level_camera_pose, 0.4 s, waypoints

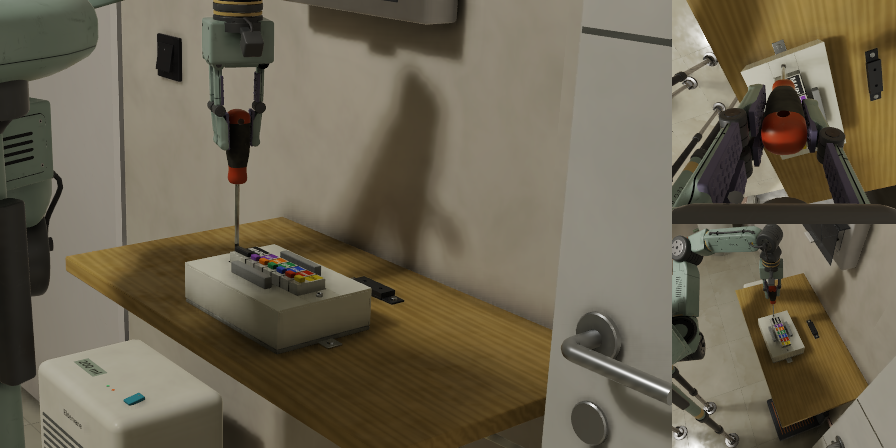R -119 315 1444, 0 100 0, 95 0 32, 30. Base. Camera 543, 1 29 96, 100 -3 0
R470579611500600500595500532030 B500500500

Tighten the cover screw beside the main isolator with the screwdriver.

R470580611500600500600500501020
